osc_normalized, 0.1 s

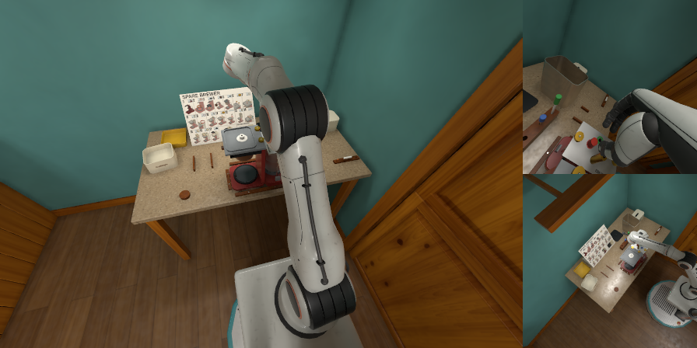R 704 -94 328, -2 -4 -100, -2 -100 4, 28, tips 21 42 177, 33 91 178, 9 91 178, -14 58 88, -31 56 79. Base. Camera 17 138 827, 62 -15 -77, -24 -97 0

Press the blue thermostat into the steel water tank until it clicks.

[0.002, -0.001, 0.003, 0.000, 0.000, 0.000, 0.58, 0.000, 0.000, 0.000, 0.000, 0.000, 0.000, 0.000, 0.000, 0.000, 0.001, 0.002, 0.009, 0.000, 0.000, 0.000, 0.000, 0.000, 0.000]
